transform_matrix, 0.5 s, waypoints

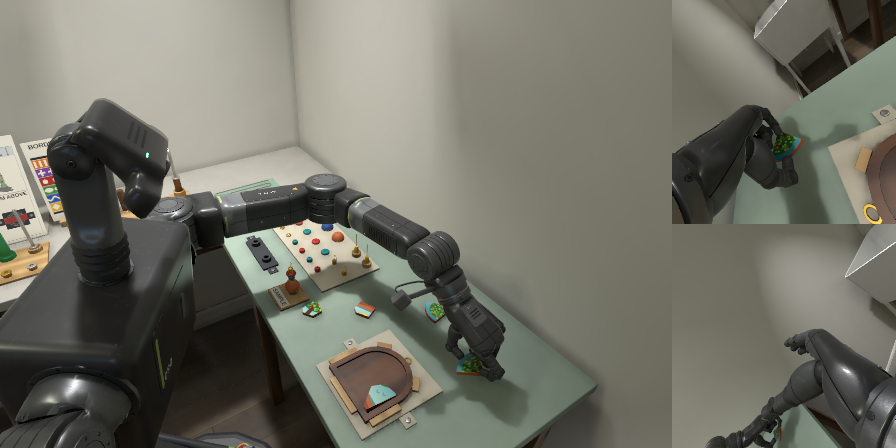R 476 -326 258, 55 83 9, 83 -56 0, 96, tips 15 -12 123, 21 106 124, 4 106 125, -13 107 122, -28 104 102. L 615 2 49, 11 -3 -99, -57 82 -9, 22, tips 17 -21 107, 17 -71 107, 6 -44 63, -10 -42 57, -22 -41 51. Base. Camera 357 -440 678, 3 83 -56, 100 -5 -2
right matrix: -0.049 0.832 0.553 0.476 -0.078 -0.555 0.828 -0.326 0.996 -0.003 0.092 0.258; gripper: 0.096; thumb: 0.015 -0.012 0.123; index: 0.021 0.106 0.124; middle: 0.004 0.106 0.125; ring: -0.013 0.107 0.122; little: -0.028 0.104 0.102
left matrix: -0.817 -0.565 0.114 0.615 -0.572 0.820 -0.030 0.002 -0.076 -0.090 -0.993 0.049; gripper: 0.022; thumb: 0.017 -0.021 0.107; index: 0.017 -0.071 0.107; middle: 0.006 -0.044 0.063; ring: -0.010 -0.042 0.057; little: -0.022 -0.041 0.051
base: 0.000 0.000 0.000

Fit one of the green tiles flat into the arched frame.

right matrix: -0.049 0.832 0.553 0.476 -0.075 -0.555 0.828 -0.325 0.996 -0.001 0.090 0.259
left matrix: -0.809 -0.005 0.588 0.556 -0.145 0.971 -0.191 0.020 -0.570 -0.240 -0.786 0.078; gripper: 0.007; thumb: 0.017 -0.024 0.106; index: 0.018 -0.067 0.106; ring: -0.011 -0.042 0.057; little: -0.021 -0.041 0.051
